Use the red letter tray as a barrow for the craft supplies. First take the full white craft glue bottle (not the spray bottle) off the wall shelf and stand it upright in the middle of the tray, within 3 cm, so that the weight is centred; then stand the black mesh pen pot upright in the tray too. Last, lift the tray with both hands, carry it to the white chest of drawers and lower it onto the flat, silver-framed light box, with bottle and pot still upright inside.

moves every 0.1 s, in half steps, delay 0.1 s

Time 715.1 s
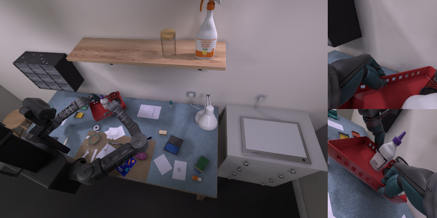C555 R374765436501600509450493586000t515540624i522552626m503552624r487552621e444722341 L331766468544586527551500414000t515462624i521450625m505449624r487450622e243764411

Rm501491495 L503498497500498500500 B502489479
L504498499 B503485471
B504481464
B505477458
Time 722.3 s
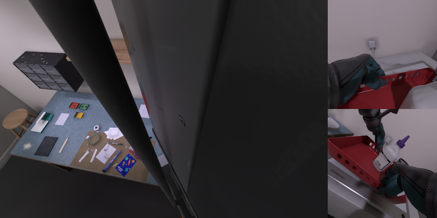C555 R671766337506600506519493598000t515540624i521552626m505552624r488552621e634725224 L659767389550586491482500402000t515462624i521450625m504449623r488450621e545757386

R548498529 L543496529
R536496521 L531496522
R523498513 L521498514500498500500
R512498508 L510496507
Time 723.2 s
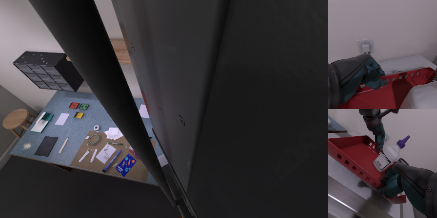C555 R680766343506600506518493598000t515540624i521552626m505552624r488552621e632725238 L668767396550586492483501401000t515462624i521450625m504449623r488449621e553752381

R498516499500500494500 L500516500500498494500
R496524499500500494500 L498524499502500492500
R496526501502500492500e503508488 L498526501502500492500
R498522501e503504490 L498524501500500494500
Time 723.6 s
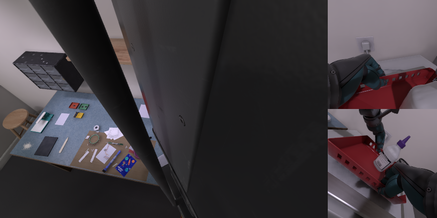C555 R680769343509599506518492598000t515540624i521552626m505552624r488552621e632727236 L668770395554584493484502401000t515462624i521450625m504449623r488449621e551755382

R500518500499500496500 L499516502
R502512501 L502514501
R502508501 L501508502
R502506501
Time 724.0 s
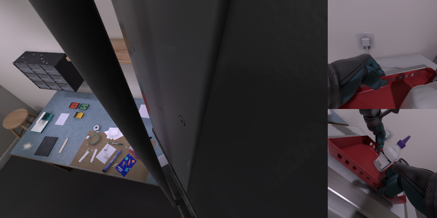C555 R680774343513599507517491598000t515540624i521552626m505552624r488552621e632728235 L668775396556583493483503401000t515462624i521450625m504449623r488449621e549758382

R500506500500500500500 L500502500
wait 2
R499508498t501517494i498488495m500496498r500497499 L500504500t502483494i499509496m500504498r500502499
Rt500501500i500499500m500499500r500499500 Lt500501500i500501500m500501500r500501500
Rt500498500i501502500m500502500r500502500 Lt500502500i500498500m500498500r500498500
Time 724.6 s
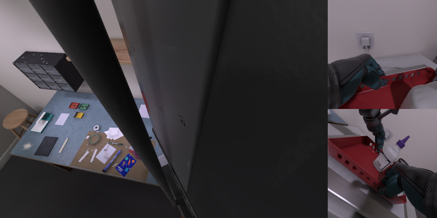C555 R680774344513599508517490598000t515540624i521552626m505552624r488552621e632728235 L668775396556582493483503401000t515462624i521449625m504449623r488449621e549758382

Rt500496500i501504500m500504500r500504500 Lt500503500i500496500m500496500r500496500
Rt500490499i500512499m500512500r499514501 L499504498t500509500i500487501m500488501r500486501
Rt500485499i501520497m500514500r501510500 Lt500513499i500484500m500486501r500484500
Rt500490500i500516498m500511501r501509500 Lt500509500m500488501
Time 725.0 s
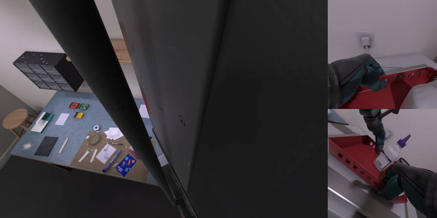C555 R680775343513599507517491598012t515532624i521558627m505561625r487561622e632729235 L668776396556583493484502401014t515469625i521441626m504441624r488440622e549758382

Rt500496501i500507500r500506500 Lt500503500
Ri499499501 Lr499498500
hold
R500492500 L498494499
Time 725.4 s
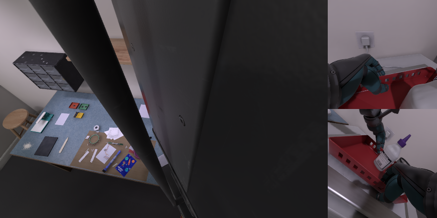C555 R680775343513599507517491598029t515525625i521569625m505568625r487569622e632729235 L668776396556583493484502401028t515475624i521432625m504432625r488431621e549758382

R500480500 L496484501
R500464500 L491470504
R498452499 L486458504
R498442493t500491499i500509500m499509500r500509500 L478454510t500509500i500491500m500491500r500491500e487484521
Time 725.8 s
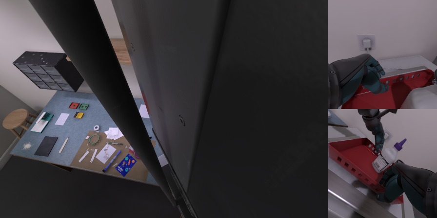C555 R680769343513599507517491598028t515525625i521568625m505568625r487569622e633727235 L667771396556583493484502401028t515475624i521432625m504432625r487431621e548758383

R496436484 L465458519
R495428476m500507500e505462476 L453464526
R493426467 L440472533
R492424462 L437478536
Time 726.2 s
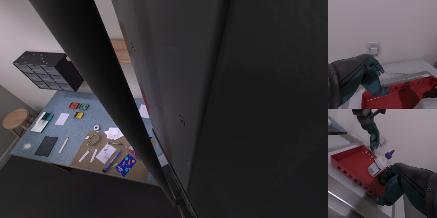C555 R679755339513599507517491598045t515517624i521577625m504577626r487578622e633721231 L658762400556582493484503401045t515483624i521423625m504423625r487423621e543756388

R492428464 L439480536
R494440471 L452482530
R495458480 L467488521
R497476489 L480494511
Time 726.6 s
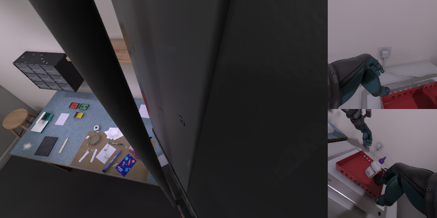C555 R677741332513599507517491598046t515516624i521577625m504577626r487578622e634715224 L646758407556582493484503401046t515484624i521423625m504423625r487422621e533756395

R499490496 L493496504
hold
hold
hold
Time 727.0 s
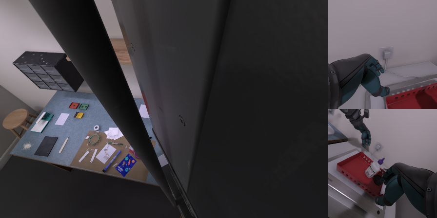C555 R677738331513599507517491598046t515516624i521577625m504577626r487578622e634713223 L645757408556582493484502401046t515484624i521423625m504423625r487422621e531756396

hold
hold
hold
hold
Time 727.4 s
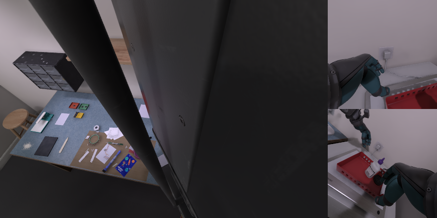C555 R677738331513599507517491598046t515516624i521577625m504577626r487578622e634713223 L645757408556583493484502401046t515484624i521423625m504423625r487422621e531756396

hold
hold
hold
hold
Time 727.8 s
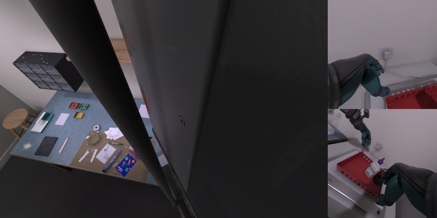C555 R677738331513599507517491598046t515516624i521577625m504577626r487578622e634713223 L645757408556582493484502401046t515484624i521423625m504423625r487422621e531756396

done
